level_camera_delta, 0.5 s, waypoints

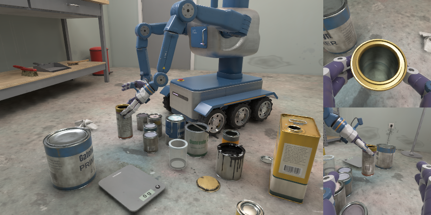R -161 326 1236, -24 8 -97, -96 -15 22, 126, tips 0 -75 146, 12 74 147, -12 74 147. L -184 361 965, -76 64 -13, -18 0 98, 66, tips 0 43 145, 12 -39 146, -12 -40 146. Camera 566, 0 33 94, 100 1 0

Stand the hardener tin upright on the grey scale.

R500500500500500500500 L536504308500453500485t500472494i500523496m500523496
